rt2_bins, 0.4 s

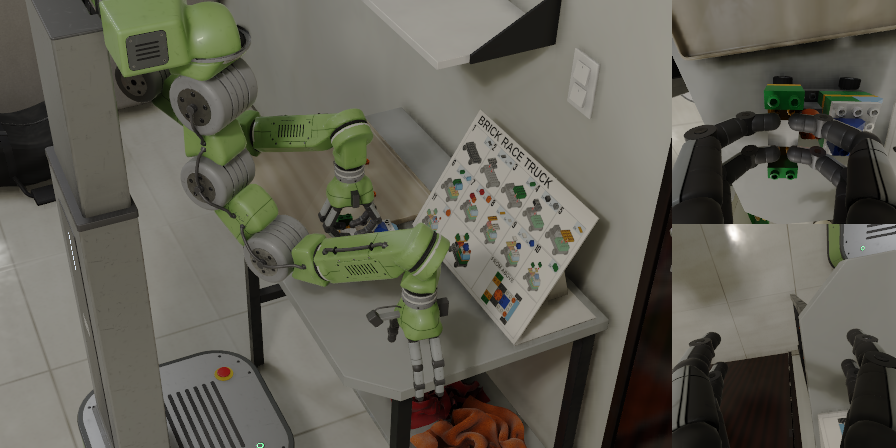R 310 -529 101, 0 0 -100, 14 99 0, 126, tips 18 -74 147, 18 74 147, -18 74 147, -18 -74 147. L 367 -131 85, 1 -1 -100, 99 -16 1, 6, tips 18 11 129, 18 -11 129, -18 -11 129, -18 11 129. Base. Camera -367 -1699 1439, 32 72 -61, 91 -41 0

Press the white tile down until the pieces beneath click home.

0 128 128 128 128 128 128 0 128 128 128 128 128 128 128 128 128 128 128 128 129 127 137 128 128 128 255 128 125 126 128 131 125 128 132 126 128 124 126 128 128 128
